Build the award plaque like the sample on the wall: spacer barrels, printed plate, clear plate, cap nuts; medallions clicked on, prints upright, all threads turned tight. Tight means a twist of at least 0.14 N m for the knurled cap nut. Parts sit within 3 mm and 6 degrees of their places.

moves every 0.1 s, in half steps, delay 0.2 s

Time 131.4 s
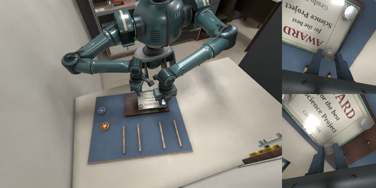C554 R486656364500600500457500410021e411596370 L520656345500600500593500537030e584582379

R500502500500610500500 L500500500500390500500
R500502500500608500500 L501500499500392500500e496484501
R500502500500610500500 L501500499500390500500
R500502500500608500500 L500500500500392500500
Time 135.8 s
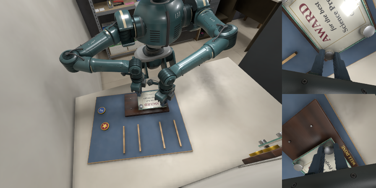C554 R486656364501600500531500595021e412592369 L520656345500600500575500566021e585582379

R500500500500522500500
hold
hold
hold
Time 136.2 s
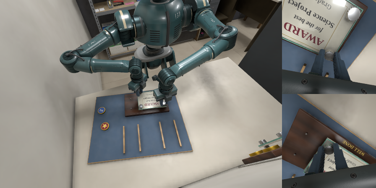C554 R486656364500600500561500579021e412593369 L520656345500600500594500534021e585583379

hold
R500500500500546500500 L499500501500546500500
R500500500500592500500 L499500501500592500500
R500500500500604500500e501498499 L499500501500606500500
R500500500500608500500 L499500501500610500500
R500500500500608500500 L499500501500610500500
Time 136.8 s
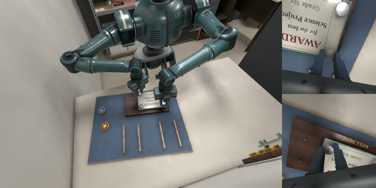C554 R486656364500600500589500546021e412593369 L520656345500600499600500490021e585584379

R500500500500610500500 L500500500501602499500
R500500500500610500500 L500500500501564499500
R500500500500608500500e497500500 L500500500500514500510
R500500500500608500500 L500500500500458500509
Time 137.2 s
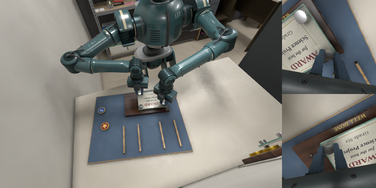C554 R486656364500600500594500465021e412595369 L520656345500600500565500424021e585586379

R500500500500608500500 L501500501500414500500e497486500
R500500500500608500500 L501500501500394500500
R500500500500608500500 L500500500500392500500
R500500500500608500500 L500500500500392500500
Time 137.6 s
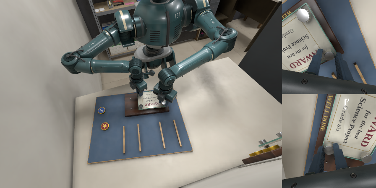C554 R486656364500600500548500412021e412595369 L520657345500600500585500447030e585585379

R500500500500608500500e499502501 L500500500500392500500
R500500500500608500500 L500500500500392500500
R500500500500610500500 L501500499500390500500
R500500500500608500500e500498500 L500500500500392500500
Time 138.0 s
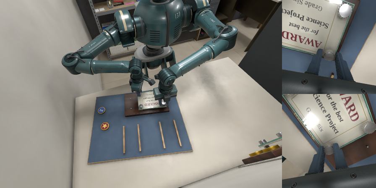C554 R486657364500600500468500405021e412596369 L520656345500600500597500526030e585583379

R500500500500608500500 L500500500500392500500
R500500500500608500500 L499500499500394500500
R500500500500608500500 L500500500500392500500
R500500500500608500500 L500500500500392500500
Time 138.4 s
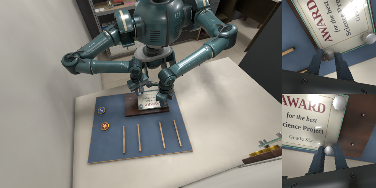C554 R486657364500600500404500470021e411597370 L520657345500600500536500593030e584581379

R500500500500608500500 L500500500500392500500
R500500500500608500500 L500498500500394500500e493480501
R500500500500608500500 L500498500500392500500
R500500500500608500500e500500500 L500500500499392499500
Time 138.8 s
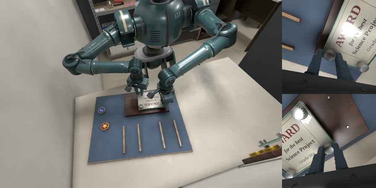C554 R486657364501600500409500541021e411598370 L520657345499600500465499594030e584580379

R500500500500602500500 L500500500500390500500
R500500500500564500500 L500500500500390500500
L500500500500392500500
R500500500500504500500 L500500500500392500500
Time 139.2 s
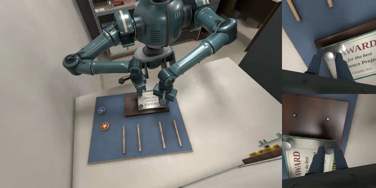C554 R486657364501600500466500594021e411599370 L520656345499600500407499538030e582576380

L500500500500392500500
L500500500500392500500
R500500500500492500510 L500500500500392500500
R500500500500454500500 L500500500500392500500
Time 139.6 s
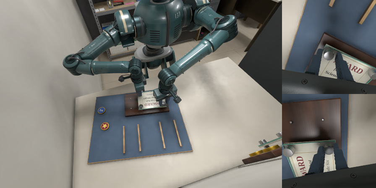C554 R486657364501600500476500597021e411599370 L520656345499600500414499448030e580572380

R500500500500414500500 L500500500500392500500
R500500500500396500500e503492497 L500500500500392500500
R500500500500392500500 L500498500500400500470e483478505
R500500500500392500500 L500500500500440500500
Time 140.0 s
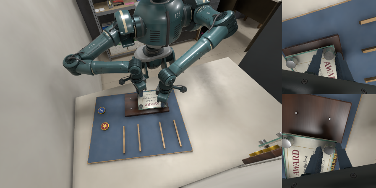C554 R486657364501600500444500583031e411599370 L520657345499600500471499404030e578569381

R500500500500392500500 L500500500500486500500
R500500500500390500500 L500500500501542501500
R500500500500392500500 L500500500500588500500
R500500500500392500500e500490497 L500502500500606500500
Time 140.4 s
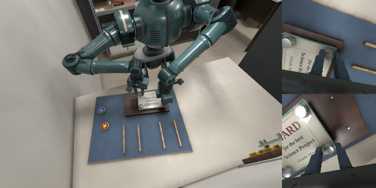C554 R486657364500600500400500505031e411597370 L520656345500600500512500401021e577567381

R500500500500394500500 L500502500500608500500
R500500500500392500500 L500502500500608500500
R500500500500392500500 L500502500500608500500
R500500500500392500500 L500502500500608500500
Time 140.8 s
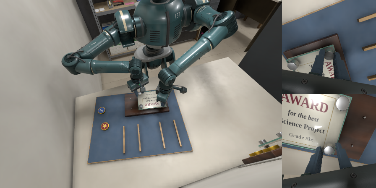C554 R486657364500600500429500430031e412596369 L520656345499600500437499422021e580571380

R500500500500392500500 L500502500500606500500
R500500500500392500500e499490499 L500502500500608500500
R501500499500394500500 L500502500500608500500
R500500500500392500500 L500502500500608500500
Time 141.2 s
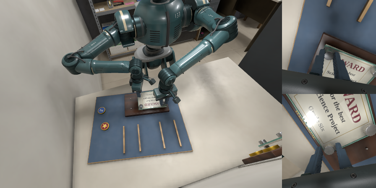C554 R486657364500600500494500400031e412596369 L520656345499600500401499483021e582574380

R500500500500390500500 L499502499500610500500
R499500499500392500500 L499502499500610500500
R499500499500392500500e500492500 L499502499500608500500e499506499
R500500500501392501500 L499502499500608500500
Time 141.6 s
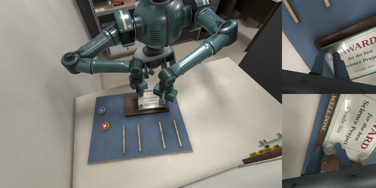C554 R487657364500600499576500435031e412595369 L520656345499600500428499569021e583579379

R500500500501392501500 L500502500500608500500
R500500500500392500500 L500502500500608500500
R500500500501390499500 L500502500500610500500
R500500500500390500500e501490499 L499502501500610500500
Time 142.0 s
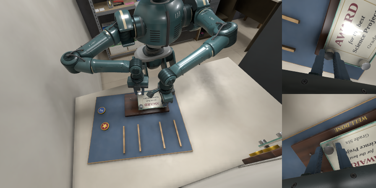C554 R486657364500600500600500501031e412594369 L520656345500600500491500600021e584580379

R499500499500392500500 L499502501500608500500
R500500500500390500500 L499502501500610500500
R500500500500398500469 L499502501501610501500
R500500500500438500500 L499502501501608501500
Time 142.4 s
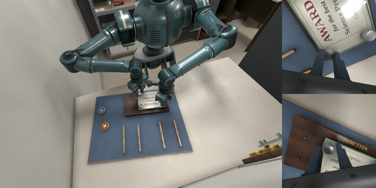C554 R486657364500600500566500575031e412592369 L520656345500600500567500574021e584582379

R500500500 L499502501500608500500
L499502501500608500500
R500500500500508500500 L499502501500608500500
R500500500500546500500 L500502500500608500500
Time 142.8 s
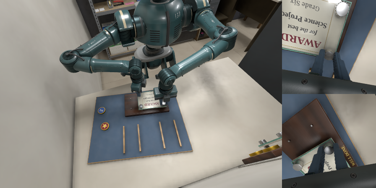C554 R486657364501600500524500597021e412592369 L520656345500600500600500500021e585584379

R500500500500586500500 L500502500500600500500
R500500500500604500500e501496499 L500502500500562500500
R500500500500608500500 L500502500500514500510e497492500
R500500500500608500500 L500502500500458500500
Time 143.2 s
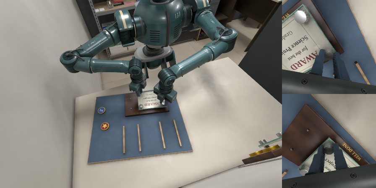C554 R486657364501600500555500584020e412593369 L520656345499600500570500428021e586586379

R500500500500608500500 L500500500500414500500
R500500500500608500500 L500498500500394500500
R500500500500608500500 L500500500500392500500
R500500500500610500500 L500500500500390500500
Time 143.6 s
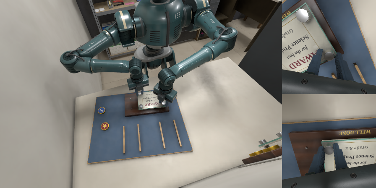C554 R486657364500600500600500507020e412594369 L520657345500600500590500456031e585584379

R500500500500600500500 L500500500500400500500
R500500500500562500500e501494499 L500500500500438500500
R500500500500522500500
hold
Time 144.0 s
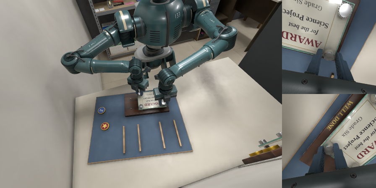C554 R486657364500600500580500440020e412595369 L520657345500600500597500524031e585583379

hold
R500500500500546500500 L500500500499454501500
R500500500500592500500 L500500500499408501500
R500500500500606500500 L500500500500394500500
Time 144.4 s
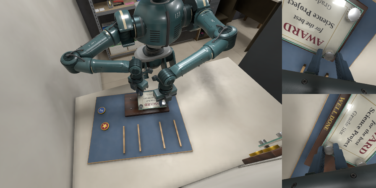C554 R486657364500600500571500429020e412594369 L520657345500600500593500538031e585583379

R500500500500608500500 L500500500500394500500
R500500500500608500500 L500498500500392500500
R500500500500606500500 L500498500500392500500
R500500500500608500500e500498500 L500500500500390500500e493484501
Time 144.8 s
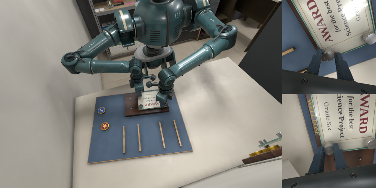C554 R486657364500600500497500400020e412596369 L520657345500600500536500593031e584582379

R500500500500610500500 L500500500500390500500
R500500500500608500500 L500500500500392500500
R500500500500608500500 L500500500500392500500
R500500500500608500500 L500500500500394500500
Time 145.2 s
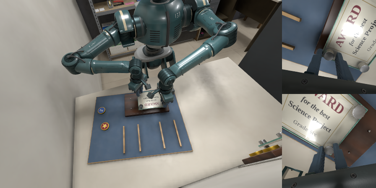C554 R486657364500600500432500427020e412596369 L520657345500600500465500594031e583579379

R500500500500610500500e500498500 L500500500500392500500
R500500500500608500500 L500500500500392500500
R500500500500608500500 L500500500500392500500
R500500500500608500500 L500500500500392500500
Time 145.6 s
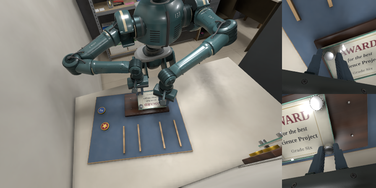C554 R486657364500600500401500511020e412597370 L520657345500600500404500528031e582576380

R500500500500610500500 L500500500500390500500
R500500500500608500500 L500500500500392500500e487476504
R500500500500600500500 L500500500500392500500
R500500500500562500500 L500498500500392500500
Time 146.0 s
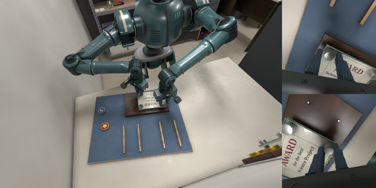C554 R486657364500600500433500574020e411598370 L520657345499600500410499457031e581574380

R500500500500522500500 L500500500500392500500
L500500500500392500500
L500500500500400500500
L500500500501440499500
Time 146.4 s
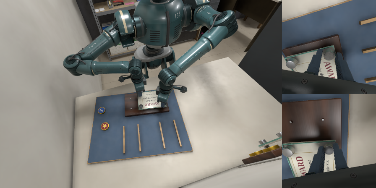C554 R486657364500600500475500597020e411599370 L520657345499600500470500404031e578569381

L500500500500478500500
hold
L500500500500500500470
hold
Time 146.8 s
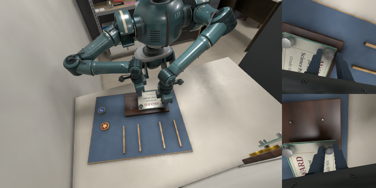C554 R486657364500600500475500597020e411599370 L520657345499600500519500402031e576566381

hold
hold
L500500500500508500500
L500500500500546500500
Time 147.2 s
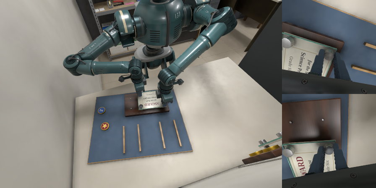C554 R486657364500600500475500597020e411599370 L520657345499600500519500402021e576567381

L500500500500588500500
L500500500500606500500
R500500500500492500510 L500500500500606500500
R500500500500454500500e503492497 L500500500500606500500
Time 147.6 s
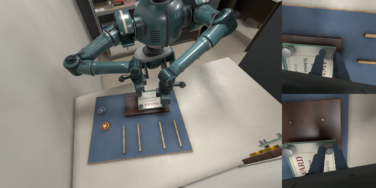C554 R486657364500600500475500597020e411599370 L520657345499600500473500404021e578570381

R500500500500416500500 L500500500500608500500
R500500500500398500500 L500500500500610500500
R500500500500394500500 L500500500500606500500
R500500500500392500500 L500500500500608500500
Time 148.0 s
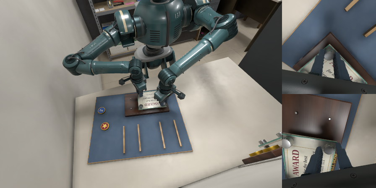C554 R486657364500600500437500577030e411598370 L520657345499600500411499454021e581574380

R500500500500392500500e500490497 L500500500500610500500
R500500500500392500500 L500500500500610500500
R500500500500394500500 L500500500500608500500
R500500500500392500500 L500500500500608500500
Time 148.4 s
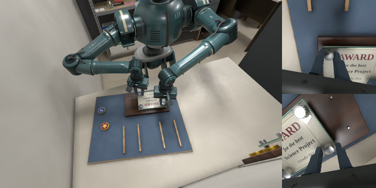C554 R486657364500600500401500516030e412597370 L520657345499600500403499524021e582577380

R500500500500394500500 L500500500500608500500
R500500500500394500500 L500500500500608500500
R500500500500394500500e499492499 L500500500500606500500
R500500500500392500500 L500500500500608500500
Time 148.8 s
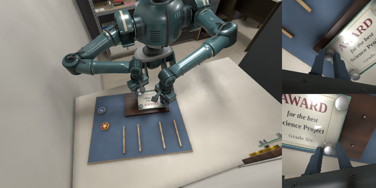C554 R486657364500600500427500432030e412597369 L520657345499600500461500592021e584580379

R500500500500394500500 L500500500500608500500
R500500500500394500500 L500500500500608500500e500500500
R500500500500394500500 L500500500500608500500
R499500501500396500500 L500500500500608500500
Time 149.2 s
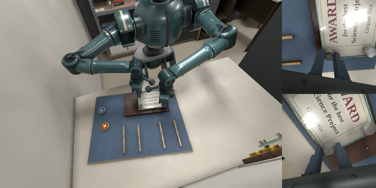C554 R486657364500600500501500400030e412596369 L520657345499600500542500591021e584582379

R500500500500394500500 L500500500500608500500
R500500500500394500500e501492499 L500500500500608500500
R500500500501400501470 L500500500500610500500
R500500500501440501500 L500500500500606500500
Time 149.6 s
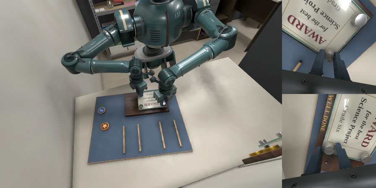C554 R486657364500600499573499432030e412595369 L520657345500600500595500530021e585584379

R500500500500480500500 L500500500500606500500
L500500500500608500500
R500500500500506500500 L500500500500602500500
R500500500500542500500 L500500500500562500500
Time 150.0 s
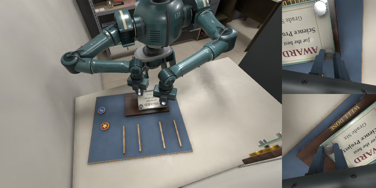C554 R486657364500600500593500463021e412594369 L520657345500600500587500451021e585585379

R500500500500582500500 L500500500500516500510
R500500500500598500500e500502500 L500500500500462500509
R500500500500600500500 L500500500500422500500
R500500500500600500500 L500500500500406500500
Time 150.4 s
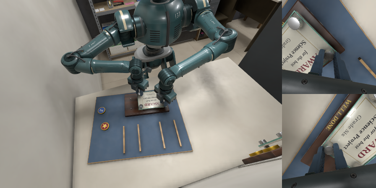C554 R486657364500600500577500436020e412595369 L520657345500600500564500423026e586586379

R500500500500602500500 L500500500500402500500e497492500
R500500500499602499500 L500500500500400500500
R500500500499600499500e497500503 L500500500500402500500
R500500500500600500500 L500500500500404500500
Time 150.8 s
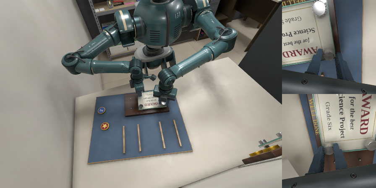C554 R486657364500600500511500401020e412596369 L520657345500600500598500478030e585585379

R500500500500600500500 L500500500500402500500
R500500500500600500500 L499500501500402500500
R500500500500596500500e500498500 L499500501499410501500e497488500
R500500500500560500500 L500500500499444501500
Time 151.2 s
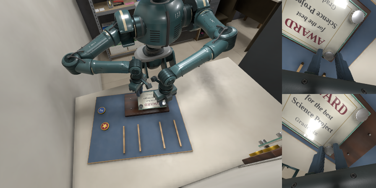C554 R486657364500600500439500421020e412597370 L520657345500600500586500551030e585584379

R500500500500522500500
hold
L500500500500500500470
hold
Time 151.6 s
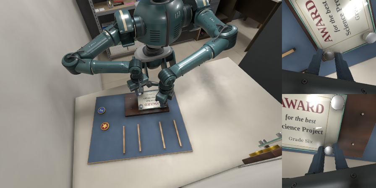C554 R486657364500600500411500454021e412596370 L520657345499600500557501582030e585582379

hold
hold
R500500500500502500500 L500500500500508500500
L500500500500542500500
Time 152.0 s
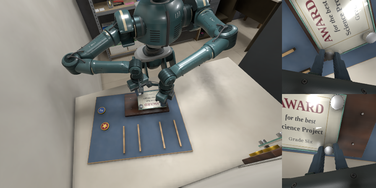C554 R486657364500600500411500455021e412596370 L520657345499600500557501582021e585582379

L500500500500576500500
L500500500500592500500
L500500500500594500500
L500500500500596500500
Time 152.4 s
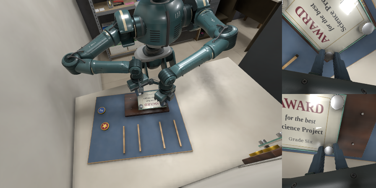C554 R486657364500600500411500455021e412596370 L520657345499600500584501554021e585583379

R500500500500504500500 L500500500500594500500
R500500500500516500500 L500500500500572500500
R500500500500526500500 L500500500500544500500
R500500500500520500500 L500500500500520500500
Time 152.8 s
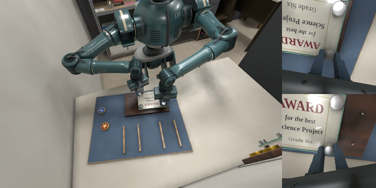C554 R486657364500600500411500455021e412596370 L520657345499600500600501495022e585585379

L500500500500508500500
hold
hold
R500500500500500500511
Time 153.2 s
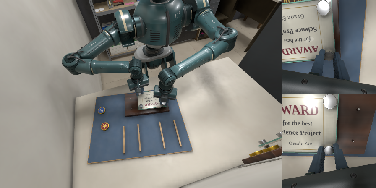C554 R486657364500600500406500466021e412597370 L520657345499600500597501476021e586585379

hold
hold
hold
hold
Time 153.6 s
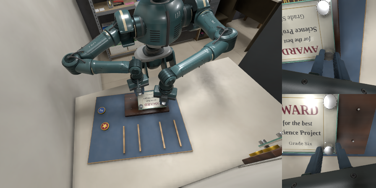C554 R486657364500600500406500466032e412597370 L520657345499600500597501476021e586585379

hold
R500490500
R500474500
R489468488500494500525
R470474471500482500500
R453486457500474500500
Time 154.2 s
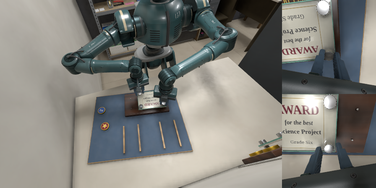C554 R486653364500600500406500466032e411595371 L520657345499600500597501476021e585585379

R443496446500468500500
R442502445500464500500
R439504442500462500500
R439506442500464500500
